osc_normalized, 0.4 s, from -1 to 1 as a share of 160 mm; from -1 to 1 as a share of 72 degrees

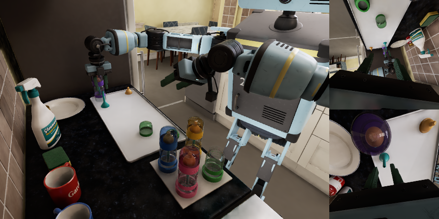R 479 -629 115, 0 0 -100, -97 23 0, 34. L 447 -181 261, 7 -79 -60, 90 -21 38, 58. Base. Camera 881 215 516, -61 -60 -52, -71 71 1

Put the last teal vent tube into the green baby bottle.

[-0.001, 0.000, -0.198, 0.000, 0.000, 0.000, 0.38, 0.000, 0.000, 0.000, 0.000, 0.000, 0.000, -0.05, 0.000, 0.000, 0.000]
